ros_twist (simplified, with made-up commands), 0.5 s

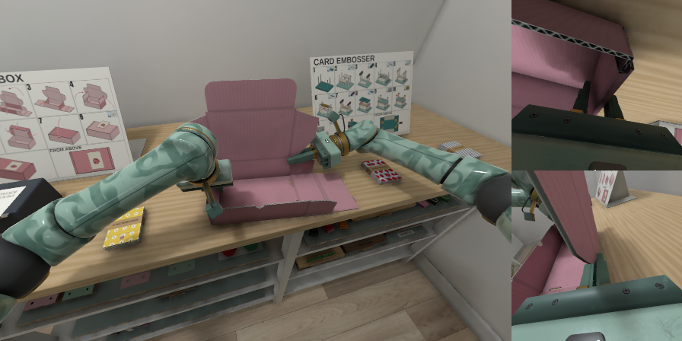R 609 -238 65, 15 95 -29, 99 -16 -3, 2. L 582 -11 39, 44 -10 -89, 14 99 -4, 24. Base. Head -16 42. Camera 227 -23 407, 71 -20 -67, -28 -96 0

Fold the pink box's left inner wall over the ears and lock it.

right_twist: {linear: {x: 0.000, y: 0.000, z: 0.000}, angular: {x: 0.00, y: 0.00, z: 0.00}}
right_gripper: {position: 0.000}
left_twist: {linear: {x: -0.001, y: 0.003, z: -0.008}, angular: {x: 0.05, y: 0.01, z: 0.00}}
left_gripper: {position: 0.007}
cmd_vel: {linear: {x: 0.000, y: 0.000}, angular: {z: 0.000}}
head: {pan: 0.00, tilt: 0.00}
